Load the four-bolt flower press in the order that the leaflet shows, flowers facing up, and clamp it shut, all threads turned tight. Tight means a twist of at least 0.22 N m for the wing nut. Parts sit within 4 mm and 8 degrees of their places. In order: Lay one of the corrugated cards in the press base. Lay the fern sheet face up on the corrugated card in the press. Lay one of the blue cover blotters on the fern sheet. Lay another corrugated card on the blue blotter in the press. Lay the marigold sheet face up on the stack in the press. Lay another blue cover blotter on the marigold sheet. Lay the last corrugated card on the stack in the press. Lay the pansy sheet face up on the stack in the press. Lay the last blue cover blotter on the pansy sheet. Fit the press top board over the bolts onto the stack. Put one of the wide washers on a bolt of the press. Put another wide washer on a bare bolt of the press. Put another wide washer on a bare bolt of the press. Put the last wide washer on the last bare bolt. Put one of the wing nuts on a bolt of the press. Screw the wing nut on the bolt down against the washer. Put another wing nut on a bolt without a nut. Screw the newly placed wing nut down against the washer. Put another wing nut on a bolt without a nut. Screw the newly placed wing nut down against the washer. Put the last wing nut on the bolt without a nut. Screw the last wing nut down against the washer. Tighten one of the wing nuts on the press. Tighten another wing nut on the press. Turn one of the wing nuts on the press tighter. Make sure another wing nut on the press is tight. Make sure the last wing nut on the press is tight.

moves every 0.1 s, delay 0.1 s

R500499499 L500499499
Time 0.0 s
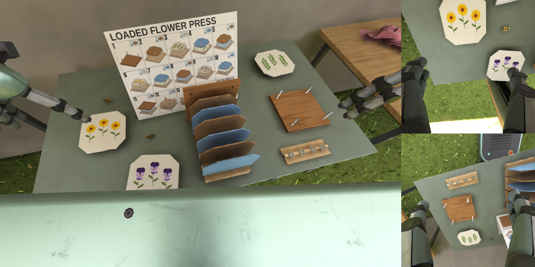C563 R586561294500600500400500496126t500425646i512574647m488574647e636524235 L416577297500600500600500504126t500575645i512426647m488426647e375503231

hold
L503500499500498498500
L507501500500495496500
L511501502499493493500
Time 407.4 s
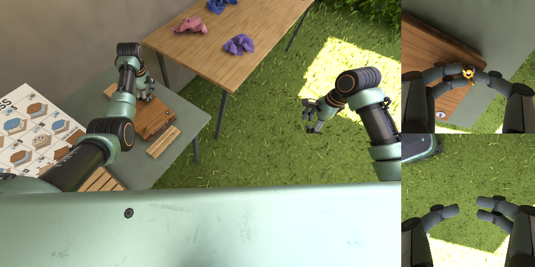C563 R607643332500600500521500598024t500478629i512519630m488520631e620600255 L437656378500600500540500592010t500516629i512484631m488493631e439601298

L499499500500556500500t500491496i500508496m500504496
L499499500500556500500t500494497i500507497m500503497
L499499499500556500500t500494497i500507497m500505497
L498499499501557500500t500494497i500507497
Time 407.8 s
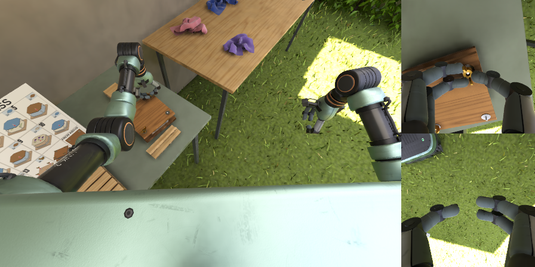C563 R607643332500600500521500598024t500478629i512519630m488520631e620600255 L438656378500600500595500532006t500513629i512486631m488494629e439601298

L498499499501557500500t500493496i500507496
L499500500500556500500
L499500500500557500500t500491495i500508496m500504499
L499499500500558500500i500508497
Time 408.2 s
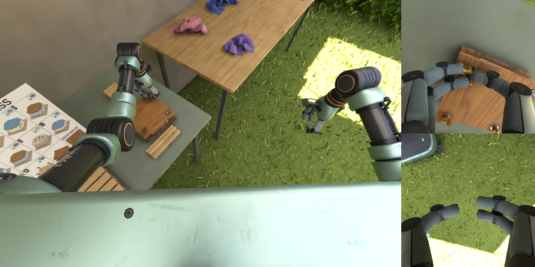C563 R607643332500600500521500598024t500478629i512519630m488520631e620600255 L437656378500600500586500450004t500513629i512487630m488495628e439601298

L499500500500556500500
L499500500500556500500
L499500499500558500500
L500500499500556500500
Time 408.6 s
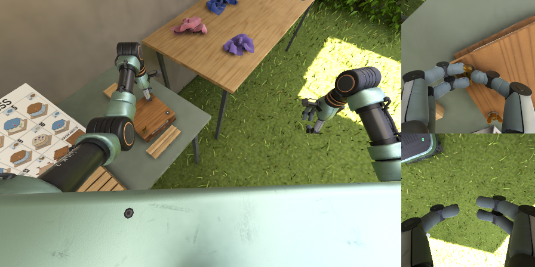C563 R607643332500600500521500598024t500478629i512519630m488520631e620600255 L437656378500600500519500402004t500513629i512488631m488496629e439601298

L500500499500556500500
L500500499500556499500
L500500499500557499500
L500500499500556500500
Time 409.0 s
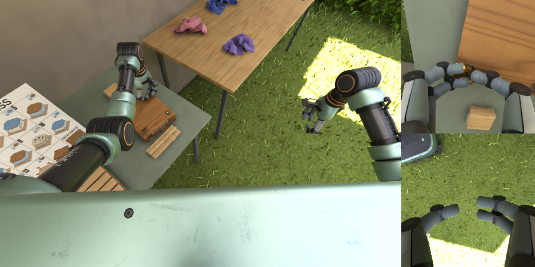C563 R607643332500600500521500598024t500478629i512519630m488520631e620600255 L437656378500600500439500421004t500513629i512488631m488495629e439601298

L500500498500556500500
L499500498500557500500
L499500498500557500500m500503499
L499500498500557500500
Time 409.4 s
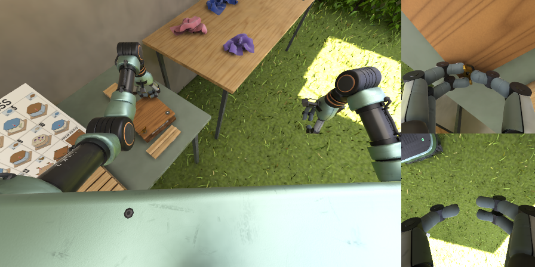C563 R607643332500600500521500598024t500478629i512519630m488520631e620600255 L437656378500600500402500482004t500513629i512488631m488495629e439601298

L499500498500557500500
L499500498500556500500
L499500498500557500500
L498500498500557500500
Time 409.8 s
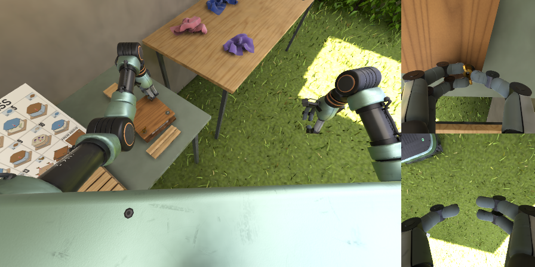C563 R607643332500600500521500598024t500478629i512519630m488520631e620600255 L437656378500600500422500562004t500513629i512488631m488495629e439601298

L498500498500554500500
L498500498500533500500
L498500499500512500500
Lt500491494m500502500
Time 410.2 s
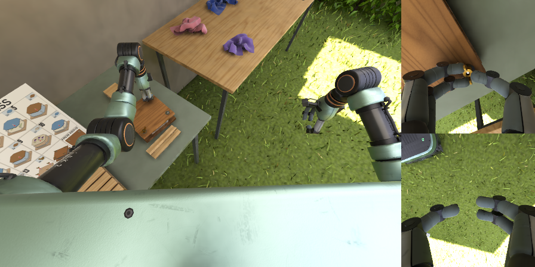C563 R607643332500600500521500598024t500478629i512519630m488520631e620600255 L438656378500600500482500598004t500513629i512488631m488495629e439601298

hold
hold
L498499499500491500500t500492495i500507496
L498497499500483500500t500497498i500503499m500501500
L497491498500480500500t500501500i500499500m500500499
